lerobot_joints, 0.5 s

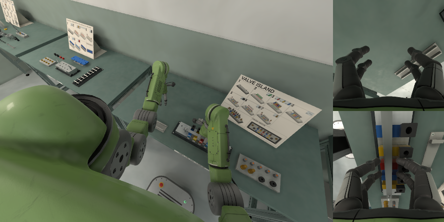R joints -28 -2 41 75 118 149 147, 455 2 86, 1 0 -100, 100 1 1, 34, tips 18 -25 147, 18 25 146, -18 27 146, -18 -25 147. L joints 19 23 27 59 126 139 148, 572 365 100, 0 0 -100, -76 -65 0, 85, tips 18 50 146, 18 -51 147, -18 -50 147, -18 50 147. Torso joints 789. Base. Camera 96 39 775, 49 29 -82, 52 -86 0
{"right_j1.pos": -28.3, "right_j2.pos": -2.3, "right_j3.pos": 40.7, "right_j4.pos": 75.4, "right_j5.pos": 118.3, "right_j6.pos": 149.4, "right_j7.pos": 146.5, "right_grip.pos": 27, "right_thumb_x.pos": 18.1, "right_thumb_y.pos": -24.9, "right_thumb_z.pos": 146.6, "right_index_x.pos": 18.4, "right_index_y.pos": 25.1, "right_index_z.pos": 146.5, "right_middle_x.pos": -18.4, "right_middle_y.pos": 27.0, "right_middle_z.pos": 146.4, "right_ring_x.pos": -18.4, "right_ring_y.pos": -24.6, "right_ring_z.pos": 146.6, "left_j1.pos": 18.7, "left_j2.pos": 22.8, "left_j3.pos": 27.0, "left_j4.pos": 58.8, "left_j5.pos": 126.3, "left_j6.pos": 139.5, "left_j7.pos": 148.0, "left_grip.pos": 67, "left_thumb_x.pos": 18.4, "left_thumb_y.pos": 50.3, "left_thumb_z.pos": 146.3, "left_index_x.pos": 18.4, "left_index_y.pos": -50.6, "left_index_z.pos": 146.8, "left_middle_x.pos": -18.4, "left_middle_y.pos": -49.7, "left_middle_z.pos": 147.1, "left_ring_x.pos": -18.4, "left_ring_y.pos": 49.9, "left_ring_z.pos": 147.0, "t1.pos": 788.9, "forward.pos": 0.0, "left.pos": 0.0, "turn_left.pos": 0.0}

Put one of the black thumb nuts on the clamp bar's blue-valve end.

{"right_j1.pos": -25.5, "right_j2.pos": -8.9, "right_j3.pos": 53.1, "right_j4.pos": 71.7, "right_j5.pos": 114.0, "right_j6.pos": 155.0, "right_j7.pos": 125.6, "right_grip.pos": 27, "right_thumb_x.pos": 18.1, "right_thumb_y.pos": -25.0, "right_thumb_z.pos": 146.6, "right_index_x.pos": 18.4, "right_index_y.pos": 25.2, "right_index_z.pos": 146.4, "right_middle_x.pos": -18.4, "right_middle_y.pos": 26.0, "right_middle_z.pos": 147.3, "right_ring_x.pos": -18.4, "right_ring_y.pos": -24.9, "right_ring_z.pos": 146.2, "left_j1.pos": 18.7, "left_j2.pos": 22.7, "left_j3.pos": 27.2, "left_j4.pos": 58.9, "left_j5.pos": 126.2, "left_j6.pos": 139.6, "left_j7.pos": 147.9, "left_grip.pos": 68, "left_thumb_x.pos": 18.4, "left_thumb_y.pos": 50.4, "left_thumb_z.pos": 146.2, "left_index_x.pos": 18.4, "left_index_y.pos": -50.9, "left_index_z.pos": 146.8, "left_middle_x.pos": -18.4, "left_middle_y.pos": -49.2, "left_middle_z.pos": 147.3, "left_ring_x.pos": -18.4, "left_ring_y.pos": 49.6, "left_ring_z.pos": 146.9, "t1.pos": 788.9, "forward.pos": 0.0, "left.pos": 0.0, "turn_left.pos": 0.0}
